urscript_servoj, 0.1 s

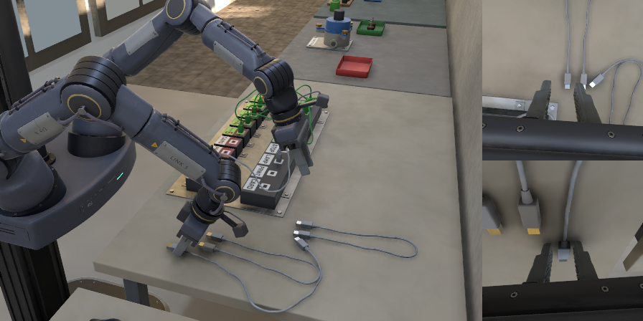R joints -8 59 0 80 -14 73 20, 443 -118 18, -48 -1 -88, 2 -100 0, 27. L joints -10 54 12 62 -44 54 36, 680 80 164, 38 0 -92, 2 -100 1, 30. Torso joints 524. Base. Camera 853 -900 754, -28 82 -50, 95 32 0
servoj([-0.1408, 1.0376, -0.0074, 1.4047, -0.2504, 1.2679, 0.3477]) # right
rq_move(193) # right
servoj([-0.1773, 0.9400, 0.2133, 1.0838, -0.7614, 0.9507, 0.6314]) # left
rq_move(186) # left
set_torso([0.524])
set_base([0.000, 0.000, 0.0000])

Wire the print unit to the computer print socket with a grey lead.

servoj([-0.1005, 1.2227, 0.0012, 1.1203, -0.1846, 1.6305, 0.2948]) # right
